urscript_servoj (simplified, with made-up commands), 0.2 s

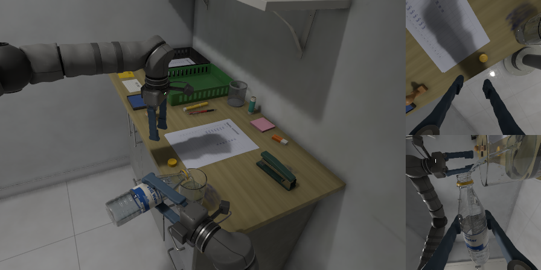R joints 21 16 -47 94 -86 45 -3, 446 164 119, 9 100 -1, 5 -1 -100, 52. L joints 76 41 -78 69 -135 107 105, 640 331 108, 0 0 -100, -93 -37 0, 50. Camera 150 -162 619, 67 44 -60, 59 -80 8
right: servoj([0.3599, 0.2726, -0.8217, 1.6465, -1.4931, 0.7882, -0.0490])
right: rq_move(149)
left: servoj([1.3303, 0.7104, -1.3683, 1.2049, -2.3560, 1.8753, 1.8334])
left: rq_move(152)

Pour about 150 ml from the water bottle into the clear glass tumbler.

right: servoj([0.3614, 0.2736, -0.8218, 1.6507, -1.4941, 0.7866, -0.0376])
right: rq_move(152)
